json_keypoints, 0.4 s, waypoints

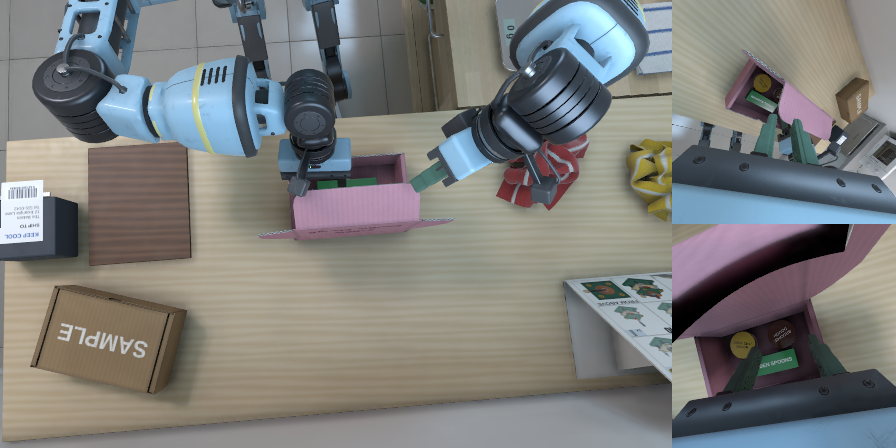R 551 -19 116, 43 -4 -90, -19 -98 -5, 65. L 590 130 275, 10 -45 -89, 29 -84 46, 21. Base. Camera 695 -34 860, -12 4 -99, 21 98 2
{"right": {"points": [499.8, -14.8, 224.2, 559.5, 22.5, 118.0, 543.0, -61.0, 113.6]}, "left": {"points": [578.0, 184.5, 381.6, 596.1, 113.0, 284.8, 584.4, 147.4, 265.9]}, "base": [0.0, 0.0, 0.000]}

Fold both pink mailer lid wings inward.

{"right": {"points": [513.4, -67.7, 258.7, 565.1, -28.9, 150.9, 528.2, -92.8, 136.4]}, "left": {"points": [606.5, 214.5, 370.8, 622.1, 141.4, 274.3, 593.7, 170.6, 257.6]}, "base": [0.1, -0.1, 0.000]}
